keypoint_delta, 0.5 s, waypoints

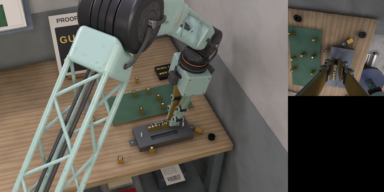R 86 1018 928, -20 98 -1, 30 5 -95, 15. Base. Camera 1077, -1 70 71, 100 1 0

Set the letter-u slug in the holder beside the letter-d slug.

R498507500504500485495499513 B500500500
